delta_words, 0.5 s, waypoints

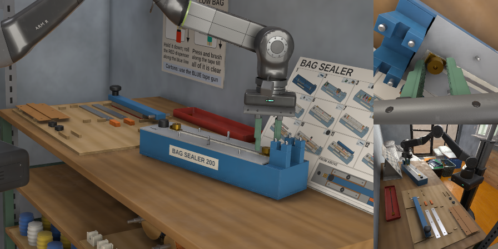R 193 363 1320, 0 100 0, -99 0 14, 28. Base. Camera 461, 1 24 97, 100 -4 0

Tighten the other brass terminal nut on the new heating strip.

R right 1 ccw 63 B500500500
